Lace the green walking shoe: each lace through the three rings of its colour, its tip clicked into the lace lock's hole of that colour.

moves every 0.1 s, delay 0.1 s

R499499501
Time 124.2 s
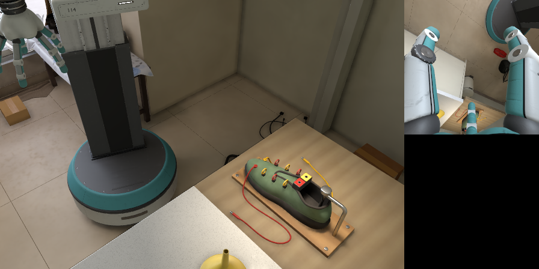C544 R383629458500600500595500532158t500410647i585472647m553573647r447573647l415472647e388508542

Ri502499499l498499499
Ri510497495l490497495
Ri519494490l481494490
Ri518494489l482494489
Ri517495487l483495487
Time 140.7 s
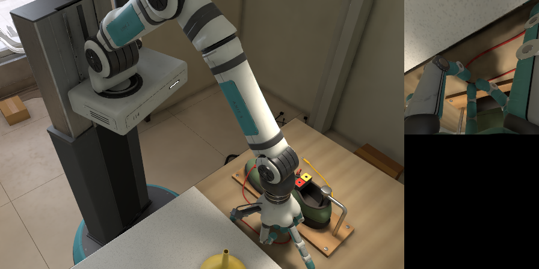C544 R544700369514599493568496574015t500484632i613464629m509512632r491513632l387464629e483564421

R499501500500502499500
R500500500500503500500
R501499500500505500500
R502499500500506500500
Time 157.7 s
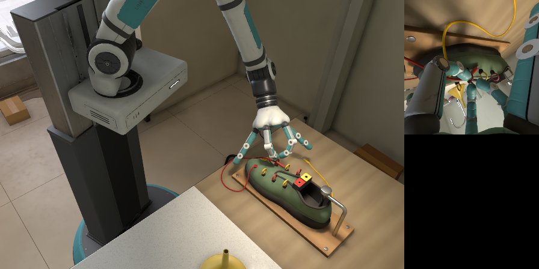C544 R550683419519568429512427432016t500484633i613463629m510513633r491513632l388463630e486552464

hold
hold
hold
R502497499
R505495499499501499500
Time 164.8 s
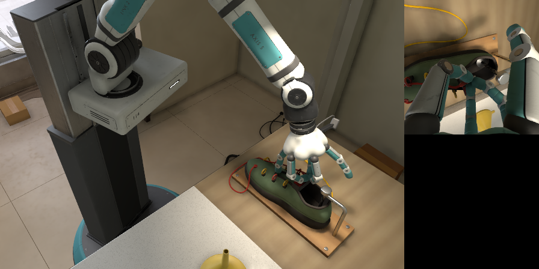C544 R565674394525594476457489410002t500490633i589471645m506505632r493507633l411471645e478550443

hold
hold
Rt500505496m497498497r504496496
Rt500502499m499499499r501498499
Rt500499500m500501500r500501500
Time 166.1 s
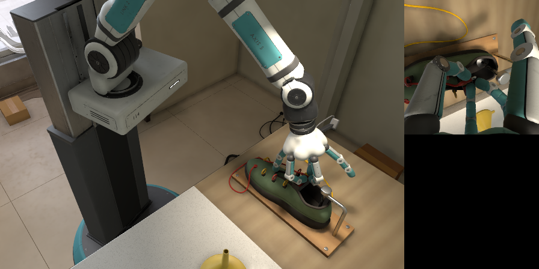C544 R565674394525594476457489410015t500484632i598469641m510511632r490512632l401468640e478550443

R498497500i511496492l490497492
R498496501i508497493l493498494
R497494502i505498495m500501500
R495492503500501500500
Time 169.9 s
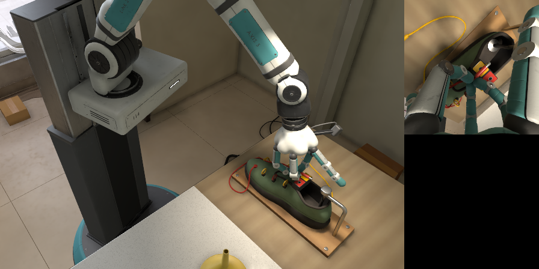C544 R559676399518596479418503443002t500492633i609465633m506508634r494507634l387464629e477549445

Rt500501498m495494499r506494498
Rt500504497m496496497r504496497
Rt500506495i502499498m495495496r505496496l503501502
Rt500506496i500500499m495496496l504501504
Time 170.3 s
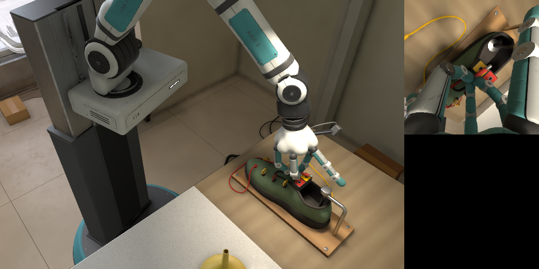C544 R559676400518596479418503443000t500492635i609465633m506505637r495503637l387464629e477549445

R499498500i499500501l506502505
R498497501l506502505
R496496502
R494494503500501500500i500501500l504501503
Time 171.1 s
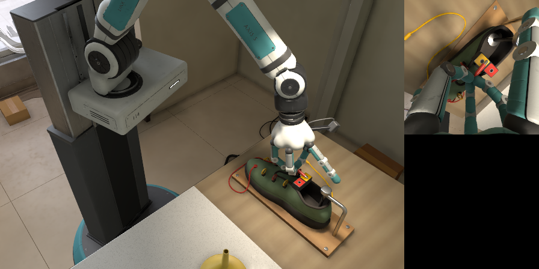C544 R555674402516596477414502449000t500493635i607465635m506506637r494503637l398467638e474547447

R492497504500506501500
R496499502500503500500
R498499500i501500499
Rl501500500
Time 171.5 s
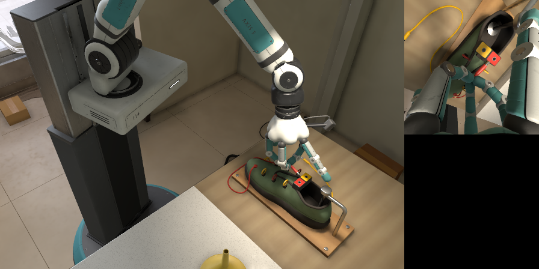C544 R552673404512596475410500457000t500493635i606466636m506506637r494503637l398467638e473546449

hold
R497499500501499499500
R494499502501498498500
R490500504503496497500
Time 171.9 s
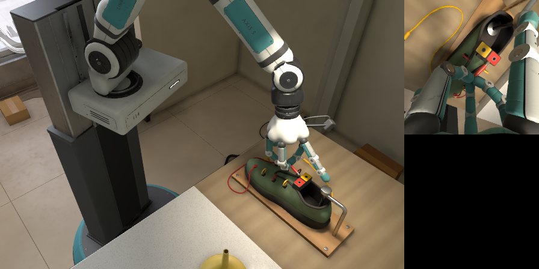C544 R552673404512596476410501457000t500493635i604466637m506506637r494503637l399467638e473546449

R484501507505492495500
R479502507506490493500
R477503508507490492500
R478504507507490492500
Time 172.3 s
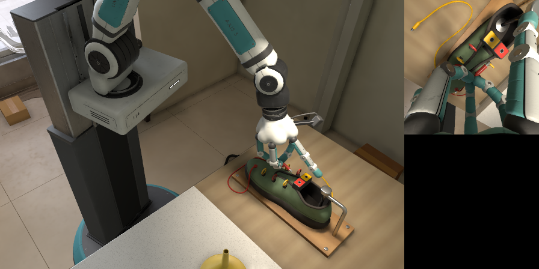C544 R547673407522596483415510448000t500493635i604466637m506506637r494503637l399467638e466543449

R481505505505490493500
R482506504505491494500
R484508503505492494500
R486510502504492493500
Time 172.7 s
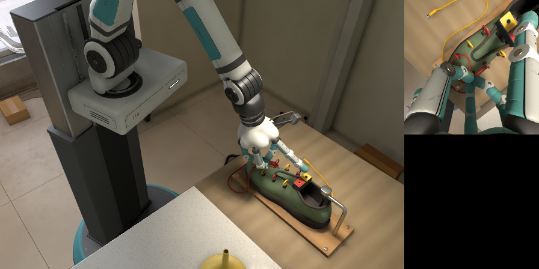C544 R539676410533594495425524438000t500493635i604466637m506506637r494503637l399467638e460541449

R489509500503493494500
R492506499502496496500
R495504499501498498500
hold
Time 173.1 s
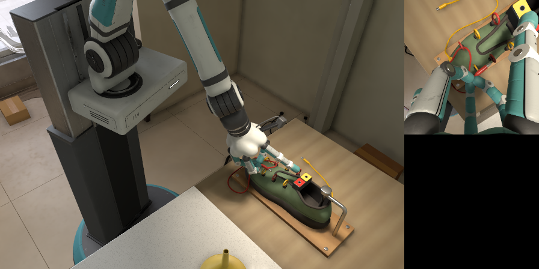C544 R534680411541591503433532433000t500493635i604466637m506506637r494503637l399467638e460541446

hold
hold
R501501500
R502504499
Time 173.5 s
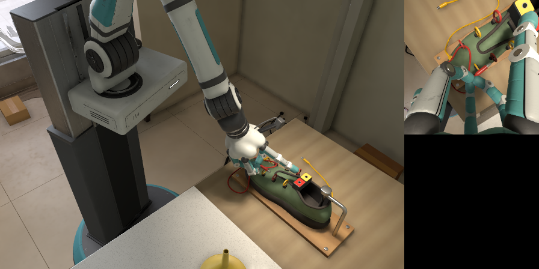C544 R534680411542591504434533432000t500493635i604466637m506506637r494503637l399467638e460542445

R503505497
R503505496
R504503496
R504500495
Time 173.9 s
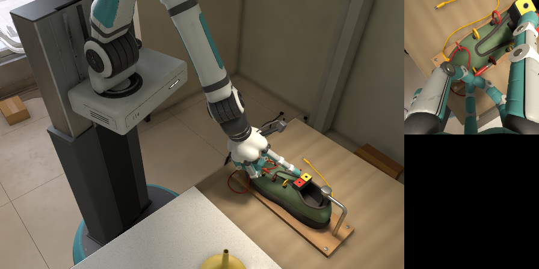C544 R536683410541591504434533432000t500493635i604466637m506506637r494503637l399467638e462543443

R506499494
R507499493
R508499492
R510499490
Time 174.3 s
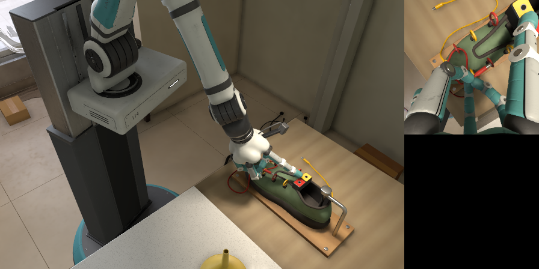C544 R537683409541591504434533433000t500493635i604466637m502506635r492502637l399467638e464544442

R511498487
R513497484
R514496482
R515496481
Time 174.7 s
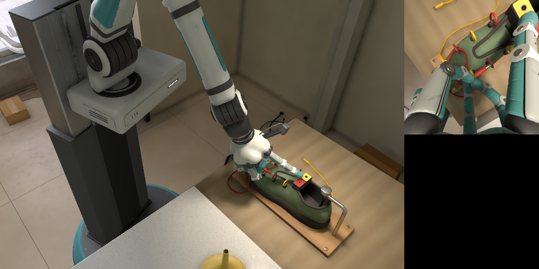C544 R537683408540591505434533432000t500493635i604466637m501506635r491501637l399467638e464544441

R516496481
hold
hold
R514496483
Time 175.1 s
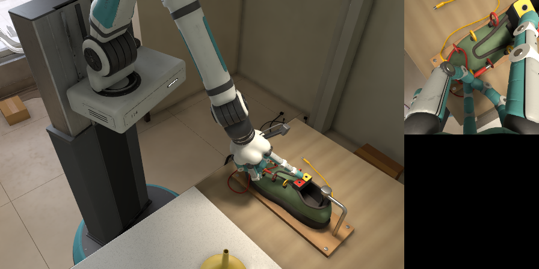C544 R537683408540591506435533432000t500493635i604466637m501506635r491501637l399467638e465545441

R513496484
R510496487
R508496490
R505497493
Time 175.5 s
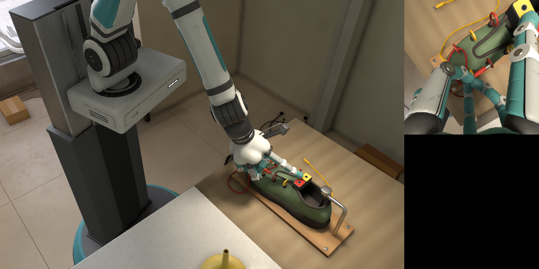C544 R537683408540591505434533432000t500493635i604466637m501506635r491501637l399467638e465544441

R503497495
R502497497
R500498498
R500498498
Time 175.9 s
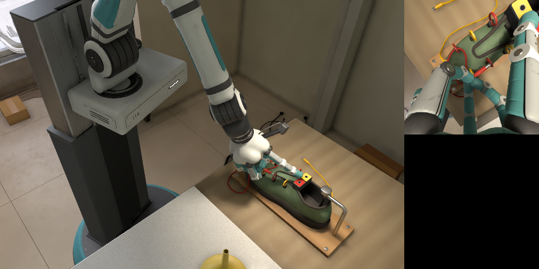C544 R537683408541591504434533433000t500493635i604466637m502506636r491502637l399467638e463543442

hold
hold
R500497499
R499495500
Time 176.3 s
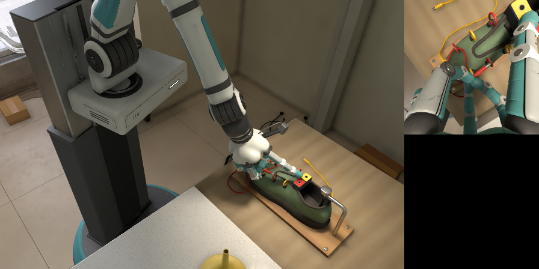C544 R536682408541591504434533433000t500493635i604466637m502506636r492502637l399467638e463543443

R499493502
R498491503500501500500
R498492503501505501500i502499498
R500494503502508503500
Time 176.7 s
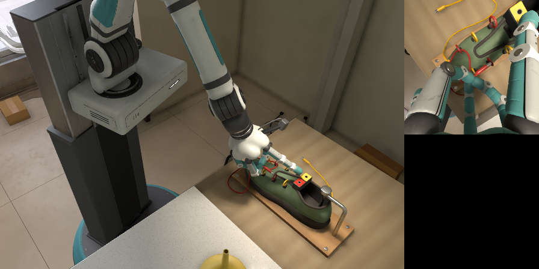C544 R536680409541591503433533434000t500493635i604466637m504505636r492502637l399467638e461542445

R501496503502510504500
R501496502502512504500
R501497503502513505500
R501497503502514505500
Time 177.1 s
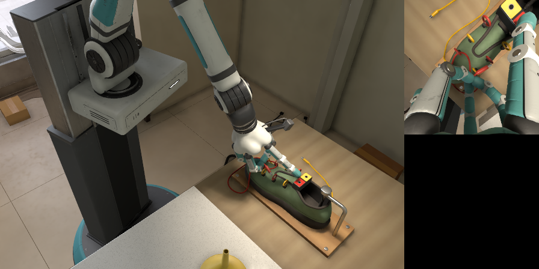C544 R537678411536593500421530447000t500493635i602467638m504505636r492502637l399467638e460541447

R500498503502514504500
R500498503502514504500
R501498503501514504500
R502499503501514504500
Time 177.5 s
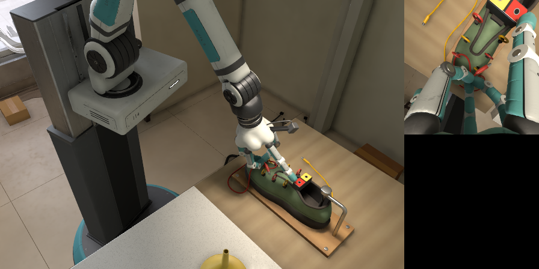C544 R537678412529596496410526465000t500493635i602467638m504505636r492502637l399467638e461541449

R504500504502514505500
R506501504502513505500
R508501504502513505500
R510501504502513505500
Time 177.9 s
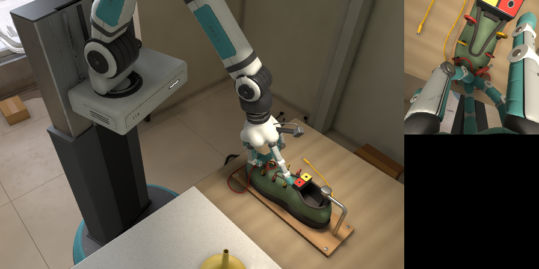C544 R540678413521598493403519485000t500493635i602467638m504505636r492502637l399467638e464542449

R508501504502510504500
R504501503502506502500
R501499501501503501500
R499499500
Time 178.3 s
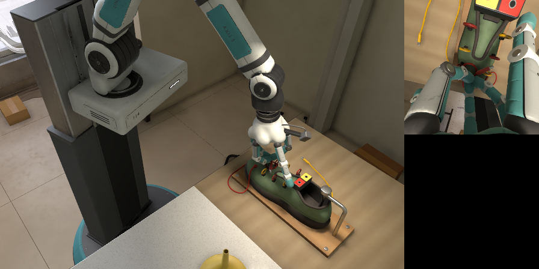C544 R543679415514599493401514498000t500493635i602467638m504505636r492502637l399467638e469544449

hold
hold
hold
Ri501500499
hold
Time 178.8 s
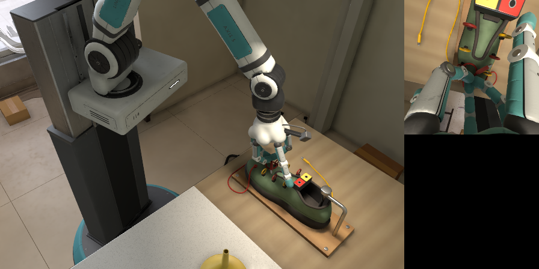C544 R543679415514599493401514498000t500493635i602467638m504505636r492502637l399467638e469544449

Ri501500499
Ri501500499
Ri501500499
Ri501500499
Ri501499499
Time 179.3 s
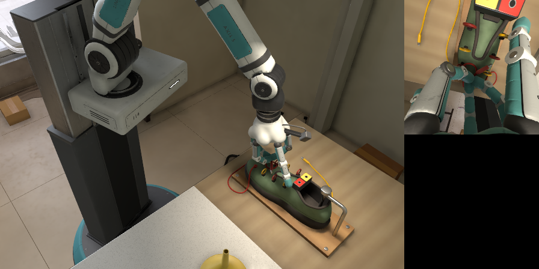C544 R543679415514599493401514498000t500493635i597469642m504505636r492502637l399467638e469544449

Ri501499499
Ri501499499
Ri501500499
Ri501500499
Ri501500499
Rt500504498i515495489m497496498r507499497l488496491
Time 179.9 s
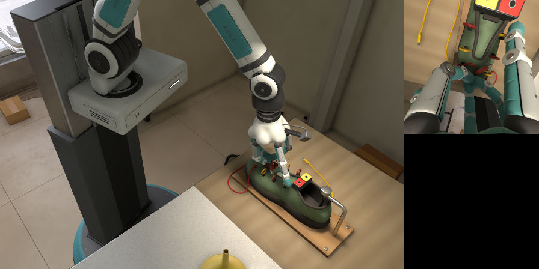C544 R543679415514599493401514498000t500493635i592470645m504505636r492502637l399467638e469544449

R499498500t500506498i521493484m497497498r506500497
R499497500t500504496i518494486m496496497r507498496l493498495
R499496499t500504495i509497493r507497495l503501502
R498496499t500504496i502500498m495495496r507496495l505502504
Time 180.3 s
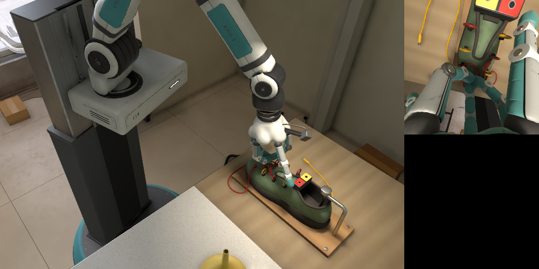C544 R543679415514599493401514498000t500494635i606465635m505506637r493504638l388464630e469544449

Rl505502504
Ri499500500l505502504
Rt500504497i497501502m496496497r506498497l502501502
R499499500i499500501l500499500
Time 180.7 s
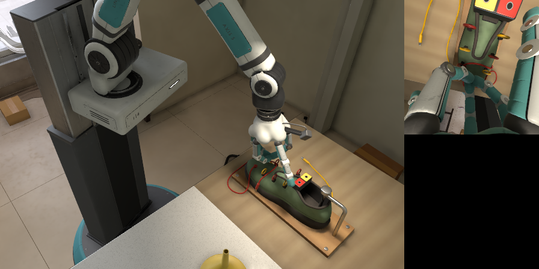C544 R543678415514599493401514498000t500494635i607465634m505505637r493503637l394466635e468544449

Rl498499498
Ri502500499m497496496r506498496l498499498
Ri501500499
Ri501500499l498500499
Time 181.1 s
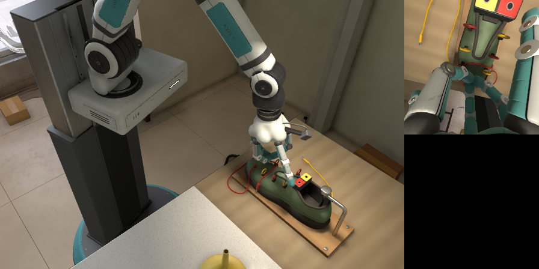C544 R543678415514599493401514498000t500494635i607465634m505505637r493504638l394465635e468544449

Rm497496497
hold
Rt500503497r505498497
Rl501500500
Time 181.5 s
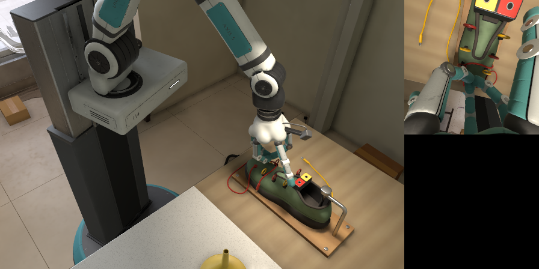C544 R543678415514599493401514498000t500494635i608465634m505505637r493504637l392465633e468544449

hold
Ri499500501l501500500
Rl500500501
Rl501500501
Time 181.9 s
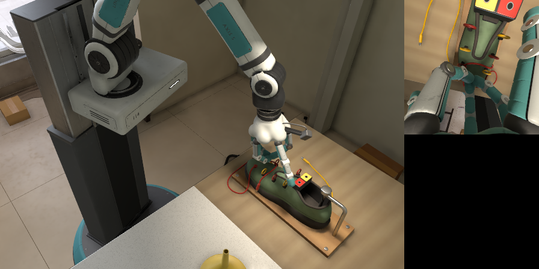C544 R543678415514599493401514498000t500493634i608465634m505505637r493503637l393465634e468544449

Ri499500501
Ri499500501l499500499
Ri499500500
Ri501500499m497496497
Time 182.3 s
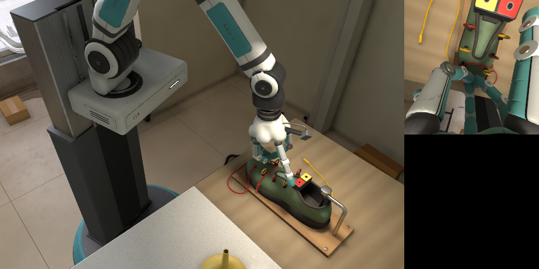C544 R543678415514599493401514498000t500493634i607465635m505505637r493503637l397466637e468544449

Ri501500499
Ri499500500
hold
Ri499500501m498496497r504497497
Rl498499498
Rt500503497
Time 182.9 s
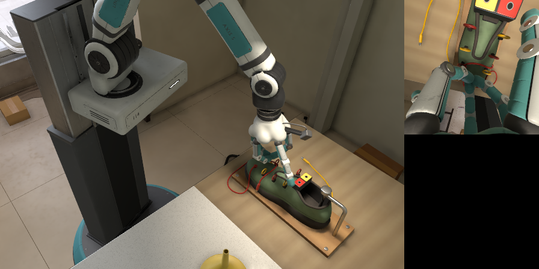C544 R543678415514599493401514498000t500493634i606465635m506505637r493503637l394466635e468544449

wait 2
Rt500504497r504498497
Ri499501501l497499498
hold
Rr504498497l498499498
hold
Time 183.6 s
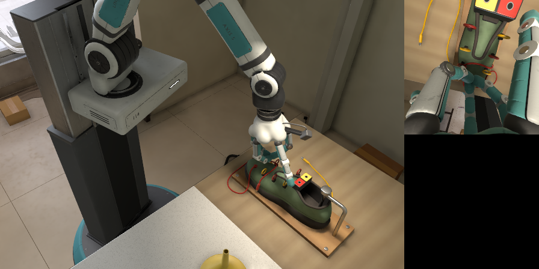C544 R543678415514599493401514498000t500493634i605466636m506504637r493503637l393465634e468544449

Ri499500500l501500501
Rl502501502
Ri499500500l502501501
Rt500503497l500500499
Rm497497497
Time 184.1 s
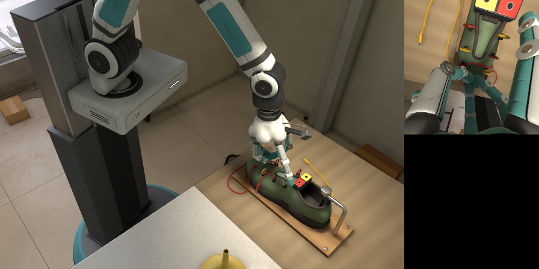C544 R543678415514599493401514498000t500493634i603467637m506504637r493503637l395466636e468544449

hold
Ri499500501r504498497l496499497
R498499499501501500500r503498497l498499498
R497500498502502498500t500499498i502499499m500500497r501501497l494498495
R495501496504503496500t500493499i507498494m504505497r497506497l493498494
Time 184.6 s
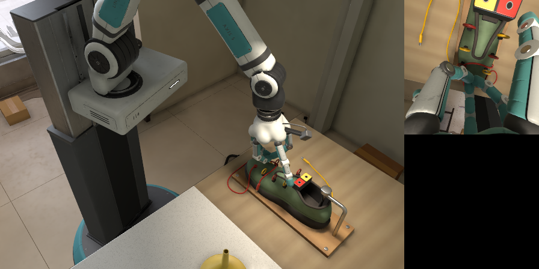C544 R543678415514599494401514499000t500493634i603466637m505504636r492503636l396466637e468544449

R493502492508505494500t500490499i510497492m507509498r494510498l492497493
R491503490511507492500m505508498r495508498l493498494
R490504488513508491500t500496500r498506499l496499496
R490504488513508491500m500502500r501503500l497499497
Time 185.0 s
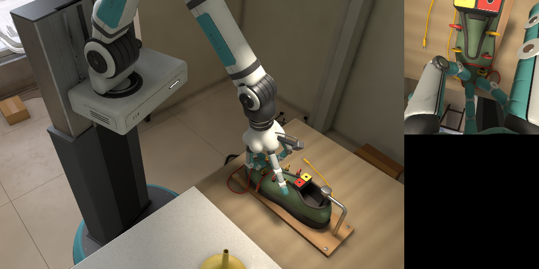C544 R541679412524597505403524510017t500483632i613463629m511512633r488511633l389464631e466544446

R490504489513508491500
R491504490513508491500t500501500r501500500
R492505491513508491500
R493506491513508490500m499500500r501500500
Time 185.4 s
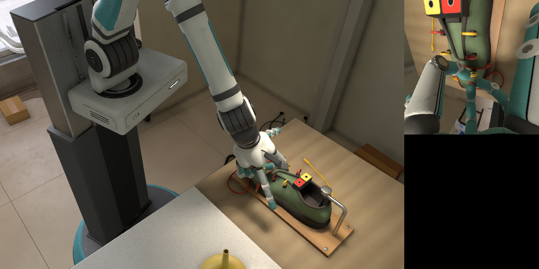C544 R537681407539590519409533527018t500483632i613463629m511513633r489513633l388463629e465545439

R493506493513508490500r501500500
R493507495513507491500r501500500
R494508498512507491500
R495508499511507492500
